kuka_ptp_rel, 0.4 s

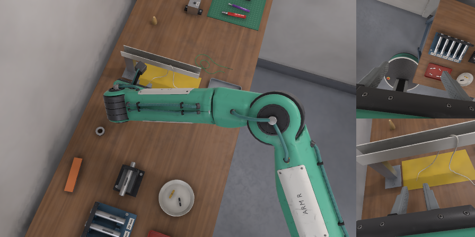R joints -52 124 24 75 77 -75 112, 595 -738 67, -6 -67 -74, -99 11 -1, 31. L joints 122 2 -97 67 122 -98 65, 587 -82 302, 0 0 -100, 0 -100 0, 110. Torso joints 504. Camera 435 -338 890, 3 -36 -93, -98 -20 4

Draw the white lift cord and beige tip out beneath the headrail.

R: PTP_REL {A1 2.22, A2 2.47, A3 -1.09, A4 4.07, A5 -2.37, A6 -4.11, A7 4.11}
L: PTP_REL {A1 0.01, A2 -0.14, A3 0.00, A4 -0.12, A5 0.00, A6 -0.03, A7 0.02}
